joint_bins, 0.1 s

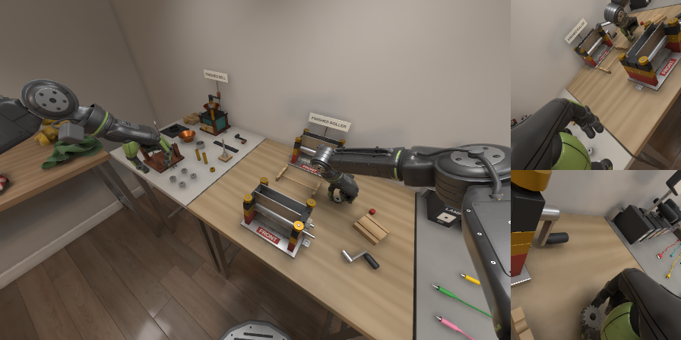R joints 95 24 -124 73 79 -89 140, 555 -274 15, 0 -1 -100, 0 -100 1, 16, tips 15 24 124, 15 67 126, 6 43 74, -10 40 66, -21 39 60. L joints 102 75 -86 104 110 -69 -21, 452 308 232, 0 0 -100, -64 77 0, 36, tips 15 -21 125, 24 -72 125, 6 -73 126, -10 -41 66, -21 -39 60. Torso joints 432. Base. Camera 106 8 548, 74 6 -67, 8 -100 0

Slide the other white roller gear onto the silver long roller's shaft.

128 128 128 128 128 128 128 32 128 127 128 128 131 128 128 128 128 128 128 128 128 128 128 128 128 128 128 128 128 128 97 128 128 128 128 128 128 128 128 128 128 128 128 128 128 128 128 128 128 128
